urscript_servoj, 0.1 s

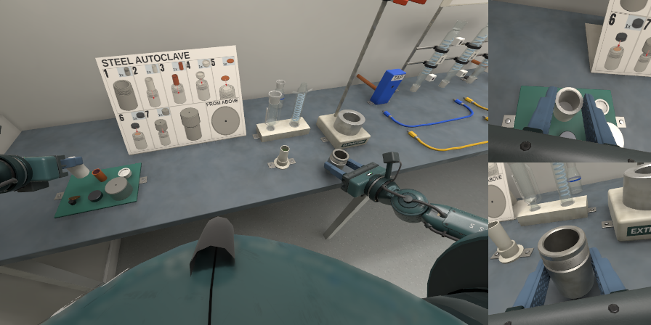R joints -23 70 -14 114 -65 -12 -56, 456 -333 43, 90 31 -30, 33 -94 0, 49. L joints -11 59 13 123 -135 59 23, 473 396 125, 76 -2 -65, -4 -100 -1, 33. Torso joints 429. Base. Head -7 49. Camera 107 -9 493, 65 -7 -76, -11 -99 0
servoj([-0.3942, 1.2260, -0.2406, 1.9927, -1.1303, -0.2092, -0.9787]) # right
rq_move(141) # right
servoj([-0.1950, 1.0307, 0.2194, 2.1459, -2.3573, 1.0345, 0.4020]) # left
rq_move(179) # left
set_torso([0.429])
set_base([0.000, 0.000, 0.0000])
set_head([-0.1145, 0.8626])

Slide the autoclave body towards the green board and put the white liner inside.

servoj([-0.1823, 1.2517, -0.5207, 2.0830, -0.9119, -0.3350, -1.2099]) # right
rq_move(164) # right
servoj([-0.1770, 1.0642, 0.1887, 2.1922, -2.3060, 1.0273, 0.3874]) # left
rq_move(197) # left
set_base([0.000, 0.000, -0.0003])
